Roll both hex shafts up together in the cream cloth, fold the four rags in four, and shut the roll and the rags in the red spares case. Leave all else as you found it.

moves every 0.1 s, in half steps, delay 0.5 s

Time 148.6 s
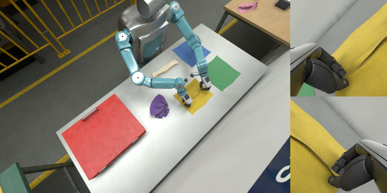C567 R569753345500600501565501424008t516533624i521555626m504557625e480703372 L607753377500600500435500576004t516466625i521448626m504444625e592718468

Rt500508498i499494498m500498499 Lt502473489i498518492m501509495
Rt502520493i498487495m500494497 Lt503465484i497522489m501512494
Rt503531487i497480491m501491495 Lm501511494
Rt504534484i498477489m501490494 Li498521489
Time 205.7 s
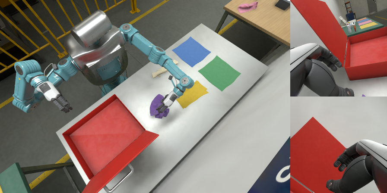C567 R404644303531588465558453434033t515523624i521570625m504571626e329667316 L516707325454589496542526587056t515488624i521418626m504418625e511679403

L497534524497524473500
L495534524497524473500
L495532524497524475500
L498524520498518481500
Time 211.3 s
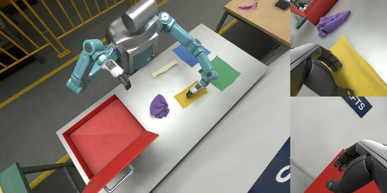C567 R470644330531588465558453434033t515523624i521570625m504571626e396667343 L584753366500600500581500559056t515489624i521418625m504418625e584704444

Lt500495500i500505500
Lt500496500i500505500m500505500
Lt500496500i500505500m500505500
Lt500496500i500505500m500505500
Lt500496500i500505500m500505500
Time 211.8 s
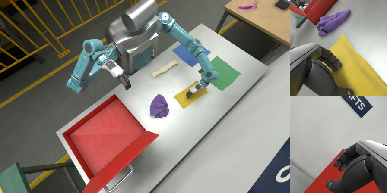C567 R470644330531588465558453434033t515523624i521570625m504571626e396667343 L584753366501600500581499559055t515488624i521419625m504418625e584704444

Lt500496500i500505500m500505500
Lt500496500i500505500m500505500
Lt500495500i500505500m500505500
Lt500495500i500505500m500505500
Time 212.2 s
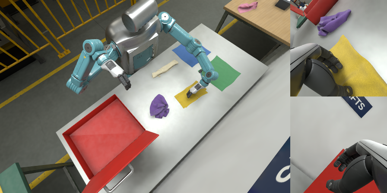C567 R470644330531588465558453434033t515523624i521570625m504571626e396667343 L583753366500600500581500559043t515482624i521424625m504425625e584704444

Lt500495500i500505500m500505500
Lt500495500i500505500m500505500
Lt500495500i500505500m500505500
Lt500494500i500505500m500505500
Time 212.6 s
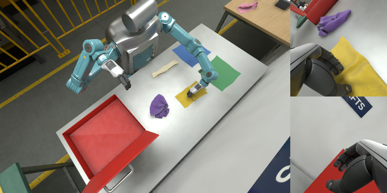C567 R470644330531588465558453434033t515523624i521570625m504571626e396667343 L583753366500600500580500559032t515478625i521431625m504432625e584704444

Lt500494500i500505500m500505500
Lt500494499i500505500m500505500
Lt500493499i500505500m500505500
Li500505500m500505500
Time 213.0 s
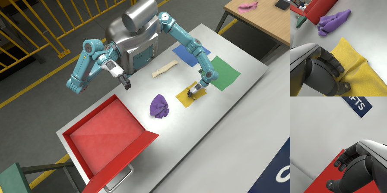C567 R470644330531588465558453434033t515523624i521570625m504571626e396667343 L583753366501600500580499559022t515474625i521436625m504437625e584704444

Lt500495500i500505500m500505500
Lt500495500i500505500m500506500
Lt500494499i500506499m500506499
L504508503t500499499i500507498m500506499
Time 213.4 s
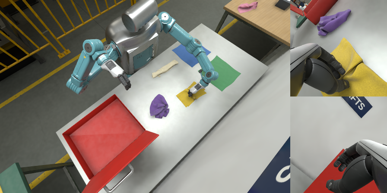C567 R470644330531588465558453434033t515523624i521570625m504571626e396667343 L583753366501600500580499559011t515468625i521442625m504443625e584704444

Lt501486496i500509497m500505498
Lt502475490i499515493m501508495
Lt504466485i498520490m501510494
hold
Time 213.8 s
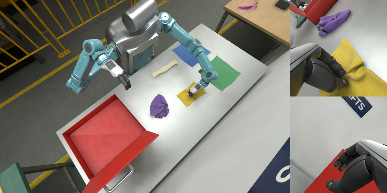C567 R470644330531588465558453434033t515523624i521570625m504571626e396667343 L583752366501600500581499559003t515465625i521447626m504447626e584704444

hold
hold
hold
Lt504467485
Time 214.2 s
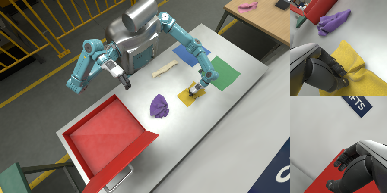C567 R470644330531588465558453434033t515523624i521570625m504571626e396667343 L583752366501600500581499559000t516465625i523450626m504450626e584704444

hold
hold
hold
hold
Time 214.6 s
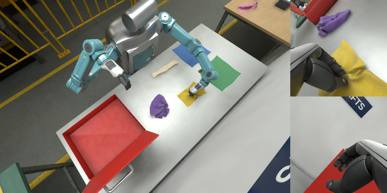C567 R470644330531588465558453434033t515523624i521570625m504571626e396667343 L584752366501600500581499559000t514464625i520449626m503450626e584704444

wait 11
L502502500
L502496500
L502488500
L500482502i499521490
L500476502
L500474502m502511494e507482504
L498468502e510480502
L498464502
L498462502
L498458502
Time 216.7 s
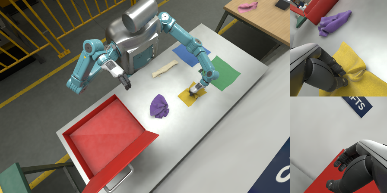C567 R470644330531588465558453434033t515523624i521570625m504571626e396667343 L584750366501600501580499559000t514464625i520448626m503450626e585703445

L497454504
L497454504
L497452504
L497452505
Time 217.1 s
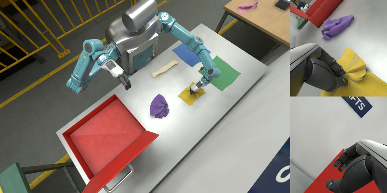C567 R470644330531588465558453434033t515523624i521570625m504571626e396667343 L583744366501600501580499559000t515464625i520449626m505450626e586700445

L495454505
L497454505
L497454505
L495456505
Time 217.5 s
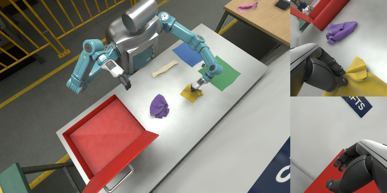C567 R470644330531588465558453434033t515523624i521570625m504571626e396667343 L583734367501600501580499559000t515464625i520449626m506450626e588696446

L495464505
L495472507
L495478507
L495484507
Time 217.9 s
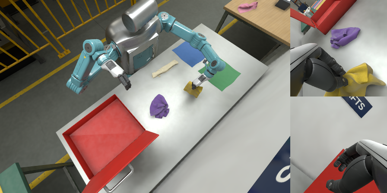C567 R470644330531588465558453434033t515523624i521570625m504571626e396667343 L582725368501600501580499559000t515464625i520449626m506450626e589692446

L497492505
hold
L500500500
hold
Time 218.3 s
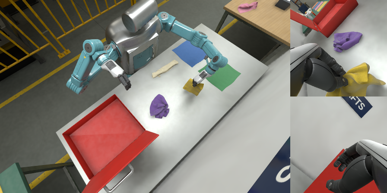C567 R470644330531588465558453434033t515523624i521570625m504571626e396667343 L581717369501600501580499559000t515464625i520449626m506450626e589689447

hold
hold
hold
hold
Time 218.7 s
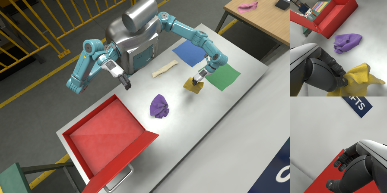C567 R470644330531588465558453434033t515523624i521570625m504571626e396667343 L580714370501600501580499559000t515464625i520449626m506450626e590689447

hold
hold
hold
hold
